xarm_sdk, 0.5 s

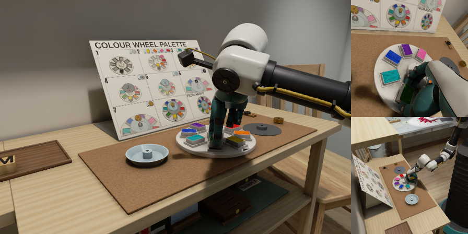R 392 -358 43, 8 14 -99, 32 -94 -10, 37, tips 15 20 124, 24 72 125, 6 72 125, -10 42 58, -22 41 53. Base. Camera 236 162 256, 43 -86 -29, -89 -45 -1
arm.set_servo_cartesian([392.3, -357.7, 42.5, -173.9, -7.1, 18.0])
arm.set_gripper_position(324)
arm.move_thumb(15.1, 20.4, 124.2)
arm.move_index(23.7, 71.8, 125.2)
arm.move_middle(6.3, 72.1, 124.7)
arm.move_ring(-9.7, 42.0, 58.5)
arm.move_little(-21.9, 40.8, 52.6)
base.move(0.0, 0.0, 0.0)

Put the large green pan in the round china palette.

arm.set_servo_cartesian([392.7, -357.2, 37.0, -178.9, -0.2, 18.3])
arm.set_gripper_position(182)
arm.move_thumb(15.9, 30.7, 122.3)
arm.move_index(23.2, 66.3, 124.2)
arm.move_middle(6.5, 67.8, 124.0)
arm.move_ring(-10.7, 43.0, 56.9)
arm.move_little(-20.9, 41.1, 51.5)
